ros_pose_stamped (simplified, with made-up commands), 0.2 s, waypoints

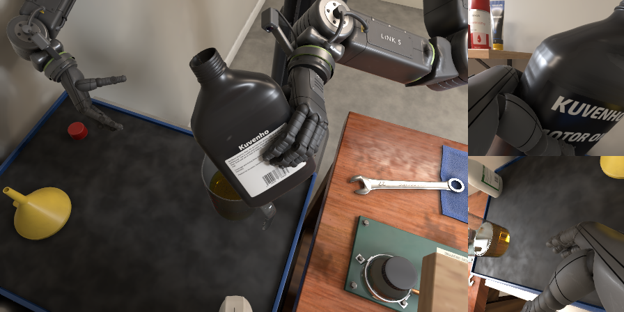R 578 -273 129, -36 89 -26, 79 14 -60, 81, tips 13 -10 103, 18 89 104, 3 90 105, -11 90 102, -24 88 86. L 662 62 289, 75 -39 -53, -65 -60 -47, 50, tips 14 -2 105, 17 -65 105, 3 -65 105, -11 -64 102, -24 -64 91. Camera 875 108 642, -45 -19 -87, -37 93 -1
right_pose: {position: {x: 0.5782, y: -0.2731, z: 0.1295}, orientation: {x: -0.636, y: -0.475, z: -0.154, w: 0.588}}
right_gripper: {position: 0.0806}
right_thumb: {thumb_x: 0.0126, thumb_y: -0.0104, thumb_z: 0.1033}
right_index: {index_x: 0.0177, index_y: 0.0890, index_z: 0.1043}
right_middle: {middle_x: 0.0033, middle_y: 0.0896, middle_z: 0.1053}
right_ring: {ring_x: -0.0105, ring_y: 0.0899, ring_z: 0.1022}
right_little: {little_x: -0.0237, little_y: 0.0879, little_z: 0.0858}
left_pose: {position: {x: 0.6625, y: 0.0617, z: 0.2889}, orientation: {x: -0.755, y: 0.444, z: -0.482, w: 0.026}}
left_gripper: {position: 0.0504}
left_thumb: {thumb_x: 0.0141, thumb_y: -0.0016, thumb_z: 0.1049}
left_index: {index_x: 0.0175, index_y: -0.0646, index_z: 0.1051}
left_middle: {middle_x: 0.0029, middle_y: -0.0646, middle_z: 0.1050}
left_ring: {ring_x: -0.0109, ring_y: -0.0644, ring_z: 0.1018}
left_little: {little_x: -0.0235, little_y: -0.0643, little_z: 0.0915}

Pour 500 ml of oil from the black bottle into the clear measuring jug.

right_pose: {position: {x: 0.5779, y: -0.2731, z: 0.1299}, orientation: {x: -0.636, y: -0.476, z: -0.154, w: 0.588}}
left_pose: {position: {x: 0.6571, y: -0.0028, z: 0.3048}, orientation: {x: -0.767, y: 0.392, z: -0.507, w: -0.038}}
left_gripper: {position: 0.0357}
left_thumb: {thumb_x: 0.0144, thumb_y: -0.0385, thumb_z: 0.0991}
left_index: {index_x: 0.0174, index_y: -0.0479, index_z: 0.1012}
left_middle: {middle_x: 0.0034, middle_y: -0.0564, middle_z: 0.1030}
left_ring: {ring_x: -0.0107, ring_y: -0.0607, ring_z: 0.1012}
left_little: {little_x: -0.0232, little_y: -0.0628, little_z: 0.0915}
